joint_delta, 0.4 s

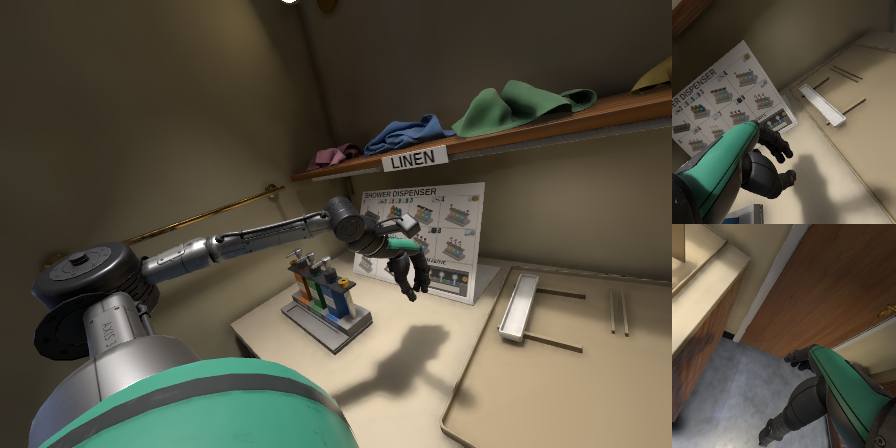R joints 37 54 -10 144 47 -101 46, 448 -217 94, 0 0 -100, 100 1 0, 96, tips 15 -12 123, 21 106 124, 4 106 125, -13 107 122, -28 104 102. L joints 73 122 -53 127 89 -52 40, 428 460 141, 3 -8 -100, -94 -35 0, 16, tips 15 -31 124, 24 -62 125, 6 -63 125, -10 -40 66, -22 -39 60. Torso joints 123. Base. Head 67 9. Camera 175 85 440, 32 91 -27, 88 -39 -27

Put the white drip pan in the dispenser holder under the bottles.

L509328491365648489069501t500500500i500500500m500500500r500500501l500500500 B500500500 E500500
